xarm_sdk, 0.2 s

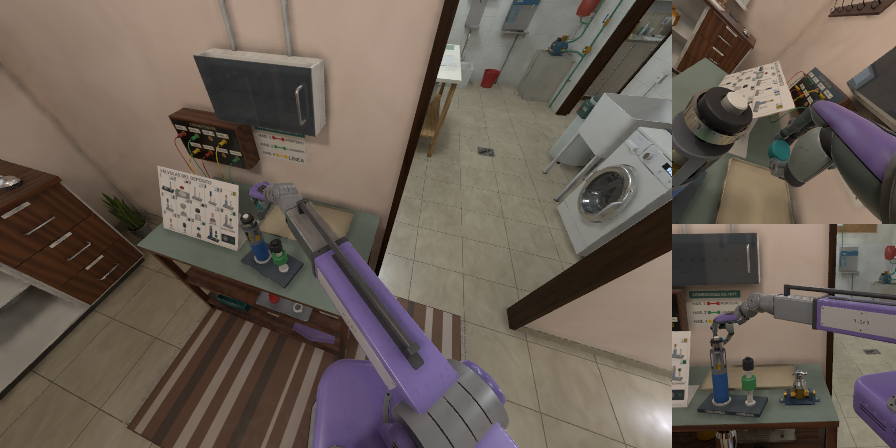R 648 511 245, 28 22 -93, 50 80 34, 25, tips 14 25 122, 24 64 123, 7 66 123, -8 29 64, -17 31 57. Base. Head 4 49. Camera 34 178 863, 65 4 -76, 7 -100 0
arm.set_servo_cartesian([647.6, 511.2, 244.9, 160.2, 6.7, 145.5])
arm.set_gripper_position(226)
arm.move_thumb(14.5, 25.1, 122.0)
arm.move_index(24.2, 63.9, 123.1)
arm.move_middle(6.5, 65.9, 122.6)
arm.move_ring(-8.1, 28.9, 64.2)
arm.move_little(-17.1, 31.0, 56.6)
base.move(0.0, 0.0, 0.0)
head.move(3.9, 49.0)

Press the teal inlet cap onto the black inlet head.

arm.set_servo_cartesian([603.4, 486.9, 267.7, 161.4, 6.3, 146.9])
arm.set_gripper_position(93)
arm.move_thumb(15.8, 37.6, 118.4)
arm.move_index(23.2, 57.8, 122.1)
arm.move_middle(6.3, 61.6, 121.2)
arm.move_ring(-8.6, 29.3, 62.5)
arm.move_little(-15.8, 30.8, 58.0)
base.move(-0.1, -0.2, 0.0)
